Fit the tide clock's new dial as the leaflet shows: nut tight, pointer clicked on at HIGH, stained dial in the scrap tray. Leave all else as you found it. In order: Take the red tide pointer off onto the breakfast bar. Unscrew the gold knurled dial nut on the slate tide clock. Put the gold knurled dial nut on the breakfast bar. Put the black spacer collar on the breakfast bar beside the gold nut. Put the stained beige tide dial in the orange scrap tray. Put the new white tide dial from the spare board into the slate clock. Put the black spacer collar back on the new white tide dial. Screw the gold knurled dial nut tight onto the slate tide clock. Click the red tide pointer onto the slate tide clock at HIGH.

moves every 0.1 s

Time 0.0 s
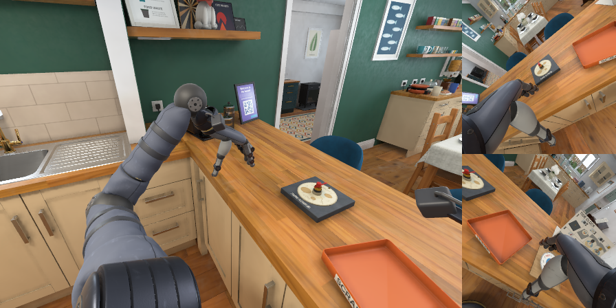C526 R578579282500600500587500549096t515488623i521606624m504606625r487607622l472604602e603534204 L501577378500600500413500451096t515512623i521394624m504394625r487393622l472396602e429585343

hold
B500500495
B500500484
B500500468
R502500498 L502499499 B500500453
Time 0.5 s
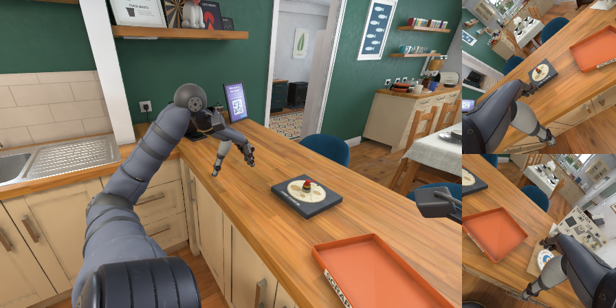C526 R578579282500600500587500549096t515488623i521606624m504606625r487607622l472604602e604534206 L501577377501600500413501451096t515512623i521394624m504394625r487393622l472396602e427585342

L503499498 B500500441
B500500434
L501500499 B500500431
L500500500 B500500433
B500500437
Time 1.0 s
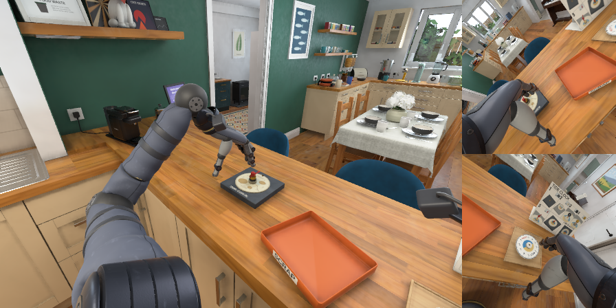C526 R578579282500600500587500549096t515488623i521606624m504606625r487607622l472604602e603534207 L501577378500600500413500451096t515512623i521394624m504394625r487393622l472396602e426585342

B500500446
B500500458
B500500473
L498500500 B500500488
R498500502 L497500501
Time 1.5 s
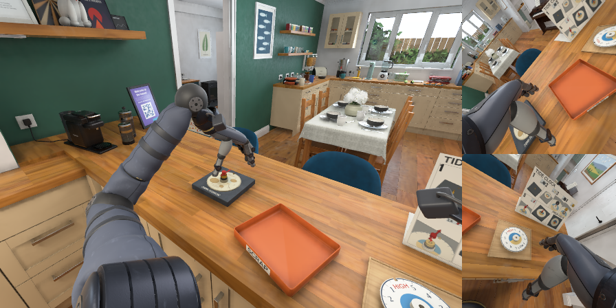C526 R578579282500600500587500549096t515488623i521606624m504606625r487607622l472604602e603534204 L501577378500600500413500451096t515512623i521394624m504394625r487393622l472396602e429585343

L497500501
hold
hold
hold
hold
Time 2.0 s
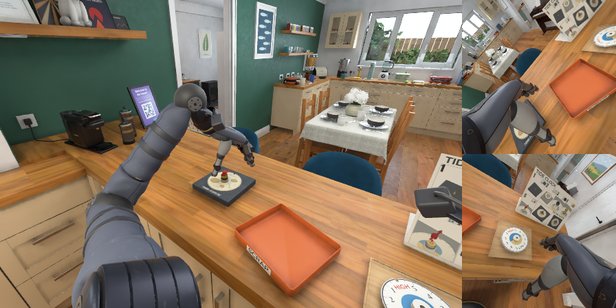C526 R578579283500600500587500549096t515488623i521606624m504606625r487607622l472604602e603534204 L500577378500600500413500451096t515512623i521394624m504394625r487393622l472396602e429585343

Li498500500m500512501r500507501l500501500
Li496500500m500543488r500533498l502518507
Li495500500m501558464r502561474l505549500
Lm502541455r502553453l507561474
Li498500500m502517467r504527453l505541452
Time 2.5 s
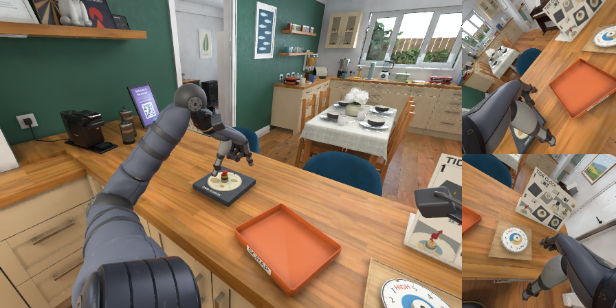C526 R578579283500600500587500549096t515488623i521606624m504606625r487607622l472604602e603534204 L500577378500600500413500451072t515512623i516396624m505454585r490458585l478457589e429585343

Lm501504487l503514463
Lm500502493r500501492l500500483
Lr500500495
Lm500500497l500499497
L501500500r500500498
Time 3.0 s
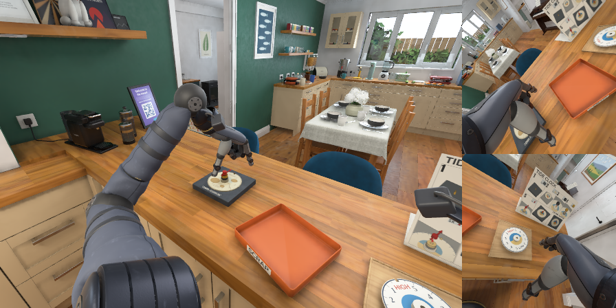C526 R578579283500600500587500549096t515488623i521606624m504606625r487607622l472604602e603534204 L501577378500600500413500451072t515512623i515394624m506457574r490460566l478461560e429585343

L502501500r500500499
L503501500499501500500
L505501501499501499500e504501502
L507502502499502499500e505502503
L508503502498502499500e505502503
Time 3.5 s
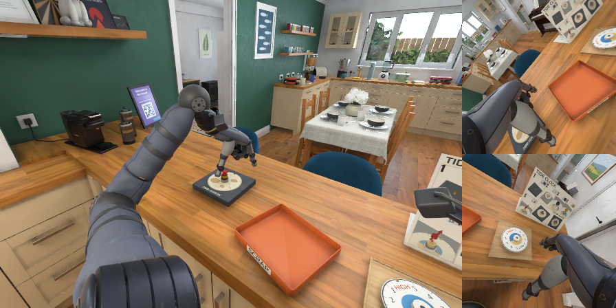C526 R578579283500600500587500549096t515488623i521606624m504606625r487607622l472604602e603534204 L503578378501600498411500453072t515512623i515394624m506456574r490460566l478461560e431585344

L510503501498502499500e507502504
L511502502498502498500e507501504
L512503502498502498500e507500504
L514503502498503499500e508499505
L515503503498503499500e509499506
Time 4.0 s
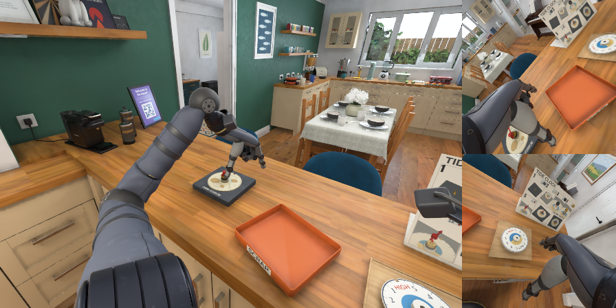C526 R578579283500600500587500549096t515488623i521606624m504606625r487607622l472604602e603534204 L510580379503600494409500458072t515512623i515394624m506456574r490460566l478461560e435585346

L516504503498503498500e509500505
L517504503498503498500e509499505
L518504503498503499500e510498506
L518504504498503499500e512498507
L518503504498503499500e511498506
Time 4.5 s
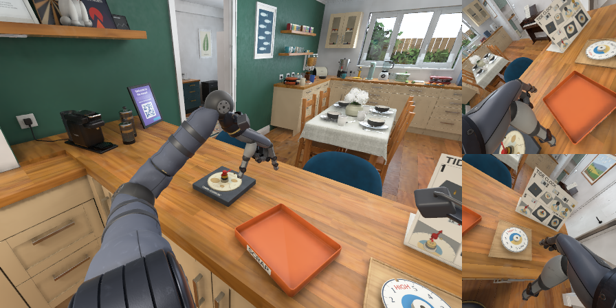C526 R578579283500600500587500549096t515488623i521606624m504606625r487607622l472604602e603534204 L520582381505599489407500463072t515512623i515394624m506456574r490460566l478461560e440584350

L518503504499503499500e510496506
L518503505499502499500e510495506
L518503505499502499500e511495506
L517503506499502499500e511493506
L516503507e509493505
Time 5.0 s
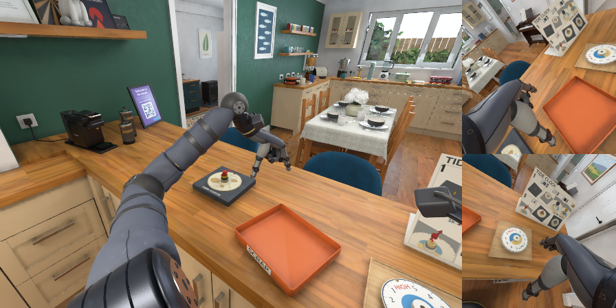C526 R578579283500600500587500549096t515488623i521606624m504606625r487607622l472604602e603534204 L530584384505599486406500467072t515512623i515394624m506456574r490460566l478461560e446580353

L515502508500501500500e509492505
L514502509e509491505
L512503511500499500500e508489505
L510503512e506489504
L508502514501498501500e505490503
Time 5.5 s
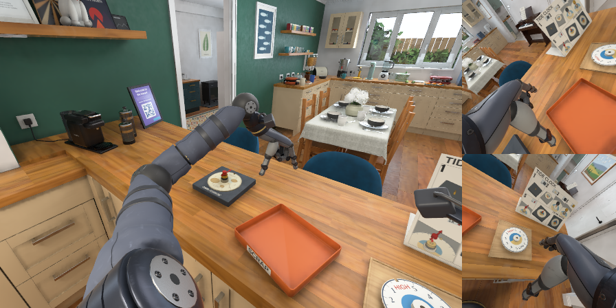C526 R578579283500600500587500549096t515488623i521606624m504606625r487607622l472604602e603534204 L537585390504599486406499467072t515512623i515394624m506456574r490460566l478461560e450575356

L506502515501498501500e504487503
L503503516501497501500e501487502
L500503518502496501500e499488501
L498503519502496501500e500489501
L495502520502496501500e499488501
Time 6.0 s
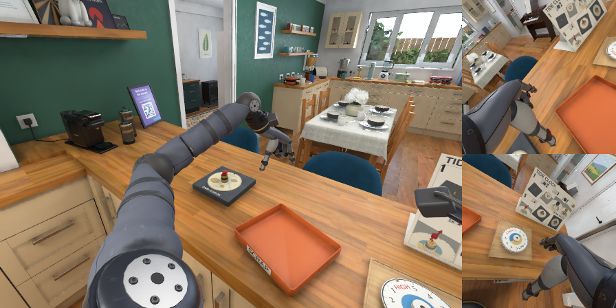C526 R578579283500600500587500549096t515488623i521606624m504606625r487607622l472604602e603534204 L537587400502599489408498461072t515512623i515394624m506456574r490460566l478461560e452569357

L492503521502495501500e497489500
L490503522502494501500e496490500
Re500500499 L488503522502494501500e496490499
L486503523502494500500e496492500
Re499499500 L484504523502493500500e495492499
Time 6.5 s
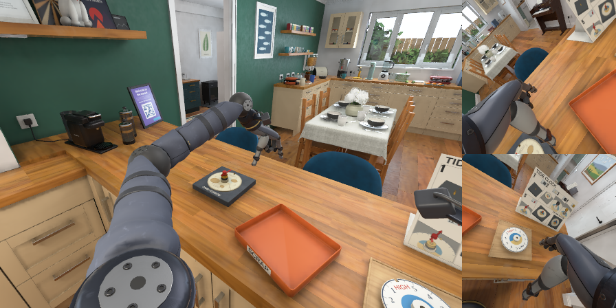C526 R578579283500600500587500549096t515488623i521606624m504606625r487607622l472604602e603534204 L531589413502600492413498451072t515512623i515394624m506456574r490460566l478461560e451564357

L482505522502493501500e496493498
Re500501500 L480504522502493501500e495494498
L479505521502493501500e495494497
L478505520502493501500e495495497
L478506519501493501500e495496497
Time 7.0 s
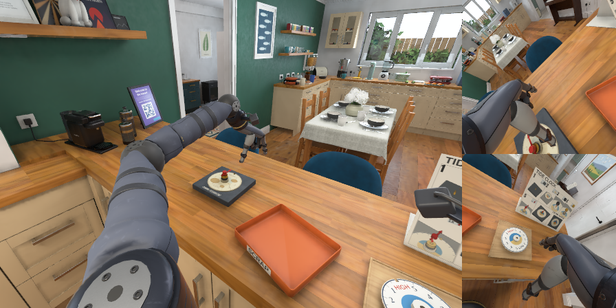C526 R578579283500600500587500549096t515488623i521606624m504606625r487607622l472604602e603534204 L520592425501600495420498440072t515512623i515394624m506456574r490460566l478461560e448560356

L478506518501493500500e495498498
Re499500500 L477506517502494500500e494498498
L477506516502494501500e494499497
L479505515502494501500e496500498
L480507513501495501500e497500498
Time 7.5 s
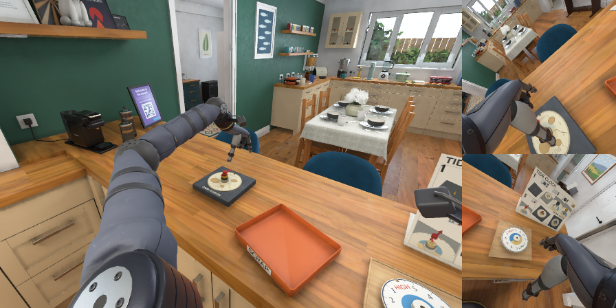C526 R578579283500600500587500549096t515488623i521606624m504606625r487607622l472604602e603533204 L508595434501600498428499431072t515512623i515394624m506456574r490460566l478461560e445559355

L480507512501495500500e496500498
L481507510501495500500e496500498
L483506509501495501500e497500498
L484505508501496501500e498501499
L486505507501497500500e498501499
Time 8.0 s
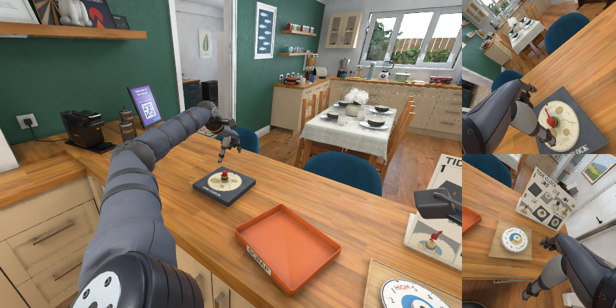C526 R578579283500600500587500549096t515488623i521606624m504606625r487607622l472604602e603533204 L498598440500600499434500425072t515512623i515394624m506456574r490460566l478461560e443559354

L488505506500497500500e499501499
L490504505500497500500e499500499
L491503504501498500500e499500499
L493502503501498501500e499500499
L495502502e500501500
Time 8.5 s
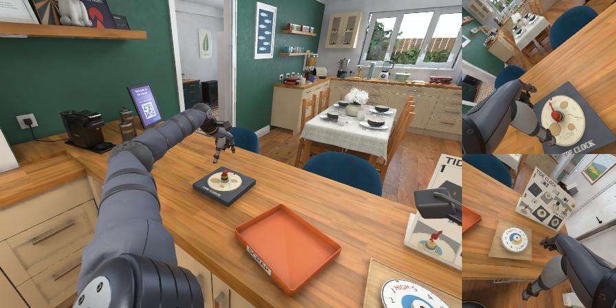C526 R578579283500600500587500549096t515488623i521606624m504606625r487607622l472604602e603533204 L493600442500600500438500422072t515512623i515394624m506456574r490460566l478461560e442559354

L497501501e500501500
Le500500500
hold
hold
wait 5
R498500489 L500511499t500493502i500507502
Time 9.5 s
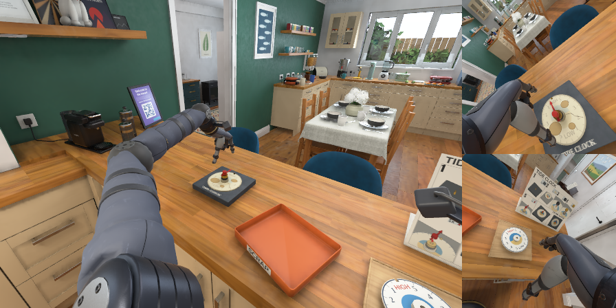C526 R578579283500600500587500549096t515488623i521606624m504606625r487607622l472604602e603533204 L492600443500600500438500422072t515512623i515394624m506456574r490460566l478461560e442559354

R497500477 L500523499t500488502i500511502
R495499466 L500525499500499499500t500489501i500512501
R494499458 L500519499t500490500i500511500
R494500456e502490464 L500511499500500500500t500492499i500510499
R494500459e499486464 Lt500490500i500511500
